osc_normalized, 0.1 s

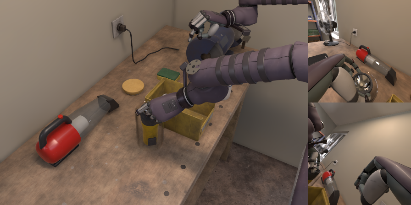R 689 -239 1170, 50 60 -62, 40 47 79, 0, tips 22 46 89, 16 42 140, 6 35 80, -9 32 70, -22 31 63. L 689 63 1054, 59 -29 -75, -46 -89 -2, 41, tips 15 -2 140, 15 -78 141, 7 -37 65, -9 -36 57, -23 -36 52. Camera 309 670 1725, 38 -64 -67, -86 -51 0

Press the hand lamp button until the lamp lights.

[0.000, 0.000, 0.000, 0.000, 0.000, 0.000, 1.00, 0.000, 0.000, 0.000, 0.000, 0.000, 0.000, 0.000, 0.000, 0.000, 0.000, 0.000, 0.000, 0.000, 0.000, 0.000, 0.000, 0.000, 0.000, 0.000, 0.000, 0.000, 0.55, 0.000, 0.000, 0.000, 0.000, 0.000, 0.000, 0.000, 0.000, 0.000, 0.000, 0.000, 0.000, 0.000, 0.000, 0.000]
